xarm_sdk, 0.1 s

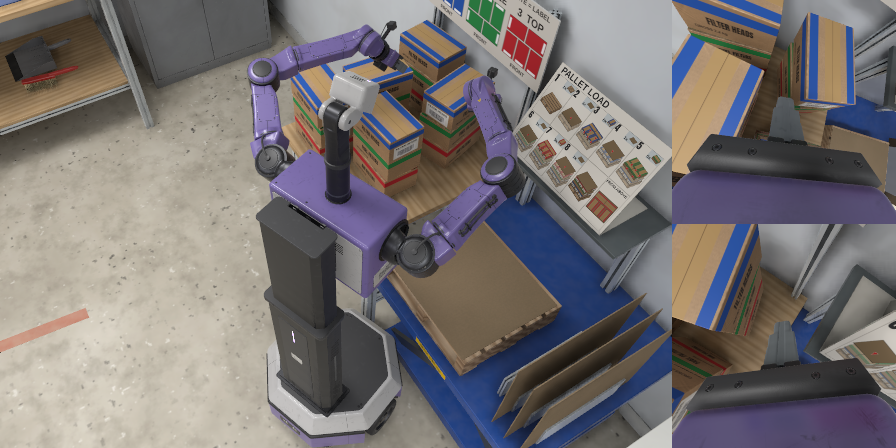R 698 -80 334, 58 3 -82, 34 -92 21, 0. L 673 243 362, 60 -28 -75, -23 -96 17, 0. Base. Camera -719 -658 1705, 45 39 -80, 64 -77 -2
right.set_servo_cartesian([698.4, -79.7, 334.2, 165.6, -32.6, 28.4])
right.set_gripper_position(0)
left.set_servo_cartesian([672.9, 243.2, 361.9, 167.2, -39.9, -5.3])
left.set_gripper_position(0)
base.move(0.0, 0.0, 0.0)

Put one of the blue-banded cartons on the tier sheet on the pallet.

right.set_servo_cartesian([723.5, -57.7, 338.6, 178.5, -38.2, 17.9])
left.set_servo_cartesian([712.3, 223.4, 357.2, 166.5, -43.9, -5.8])
left.set_gripper_position(4)
base.move(0.1, 0.0, 0.0)
